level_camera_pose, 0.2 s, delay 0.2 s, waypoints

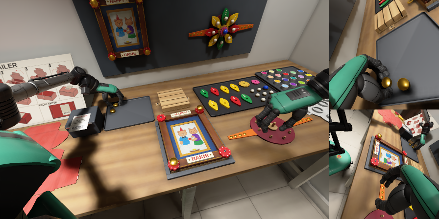R 313 360 288, 0 100 0, -99 0 10, 35, tips 15 22 124, 24 72 125, 7 72 125, -10 40 66, -21 39 60. L -295 463 575, 1 100 1, -89 1 -45, 27, tips 15 -25 124, 24 -67 126, 6 -68 126, -9 -40 66, -21 -39 59. Base. Head 30 35. Camera 482, -5 67 74, 100 7 0
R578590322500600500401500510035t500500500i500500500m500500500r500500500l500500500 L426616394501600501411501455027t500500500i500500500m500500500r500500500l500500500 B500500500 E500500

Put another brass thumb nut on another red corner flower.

Rt500499500m500499500r500500501 L426616394501600501411501454006t500495500i500506499m500506499
